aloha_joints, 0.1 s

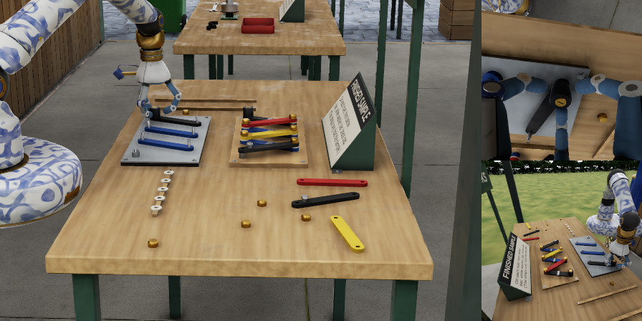R joints -70 52 15 71 -16 59 5, 183 567 887, 3 0 -100, 12 99 0, 42, tips 0 -30 133, 25 14 132, -25 14 132. Torso joints 538. Base. Camera 1043 -1329 1491, -29 90 -34, 95 31 0
[-1.218, 0.911, 0.267, 1.238, -0.281, 1.023, 0.086, 0.30, 0.000, -0.030, 0.133, 0.025, 0.014, 0.132, -0.025, 0.014, 0.132, 0.538, 0.000, 0.000, 0.000]

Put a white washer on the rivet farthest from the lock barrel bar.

[-1.217, 0.905, 0.269, 1.235, -0.279, 1.031, 0.085, 0.30, 0.000, -0.030, 0.133, 0.025, 0.015, 0.133, -0.025, 0.014, 0.132, 0.538, 0.000, 0.000, 0.000]
